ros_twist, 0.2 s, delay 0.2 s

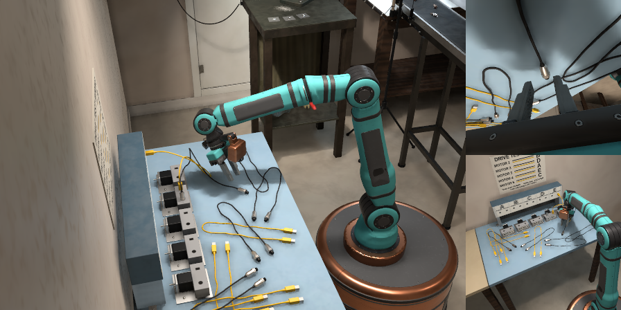R 645 -93 68, -29 41 -86, -81 -59 -1, 31. Base. Camera 1072 1379 1283, -23 -77 -59, -95 31 -4

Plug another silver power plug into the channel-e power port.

twist: {linear: {x: 0.000, y: 0.000, z: 0.000}, angular: {x: 0.00, y: 0.00, z: 0.00}}
gripper: {position: 0.031}
cmd_vel: {linear: {x: 0.000, y: 0.000}, angular: {z: 0.00}}
